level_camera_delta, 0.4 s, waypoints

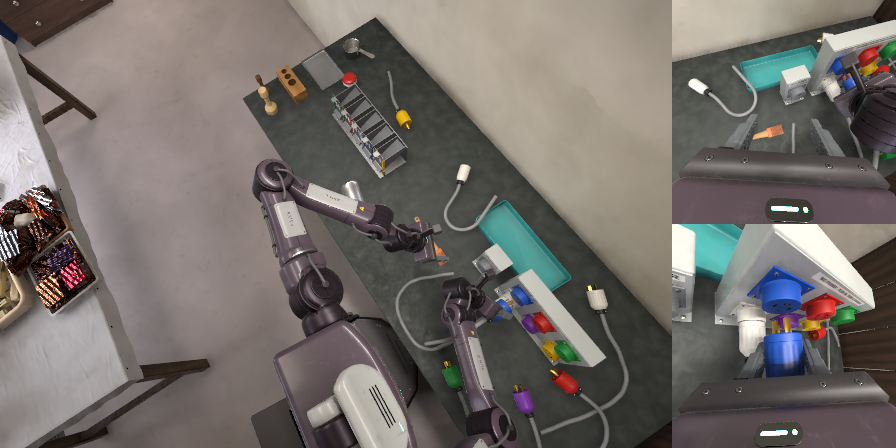R 356 1239 89, 73 64 -24, 39 -68 -62, 49. L 171 1114 274, 66 75 7, 11 0 -99, 74. Base. Camera 1393, -13 94 30, 99 13 0

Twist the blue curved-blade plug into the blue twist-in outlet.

R502500501500500500490 L500500500 B500500500
